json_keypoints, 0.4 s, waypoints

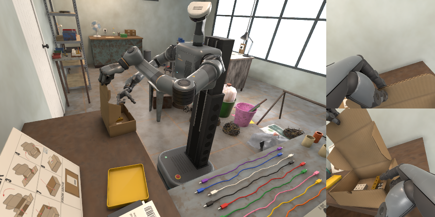R 485 -121 67, -8 88 -47, 100 10 2, 72, tips 17 -13 122, 29 106 123, 6 43 75, -13 40 67. L 620 13 279, 35 -18 -92, -91 -28 -29, 0, tips 16 -37 123, 24 -50 125, 6 -44 71, -13 -41 62. Base. Camera 686 892 614, -38 -78 -49, -91 41 4
{"right": {"points": [493.9, -226.3, 123.8, 439.1, -125.2, 66.6, 530.3, -116.4, 68.0], "thumb": [16.5, -13.2, 121.7], "index": [29.1, 106.4, 123.3], "middle": [5.6, 43.4, 75.1], "ring": [-13.1, 40.3, 67.2]}, "left": {"points": [577.8, 34.5, 388.9, 610.5, 9.9, 275.6, 628.8, 15.5, 281.5], "thumb": [16.5, -36.8, 123.0], "index": [23.7, -49.7, 124.7], "middle": [5.6, -44.0, 70.5], "ring": [-13.2, -40.8, 62.4]}, "base": [0.0, 0.0, 0.000]}

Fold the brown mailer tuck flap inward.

{"right": {"points": [496.2, -227.0, 118.8, 440.5, -126.0, 62.6, 531.0, -117.4, 61.9], "thumb": [16.6, -13.3, 121.8], "index": [28.9, 109.0, 122.0], "middle": [5.6, 43.3, 75.1], "ring": [-13.3, 40.2, 66.6]}, "left": {"points": [509.7, 27.8, 331.5, 590.9, 8.1, 244.7, 604.4, 13.5, 258.5], "thumb": [18.6, -49.8, 118.7], "index": [22.8, -35.6, 117.9], "middle": [5.6, -44.1, 66.1], "ring": [-13.3, -41.3, 58.0]}}
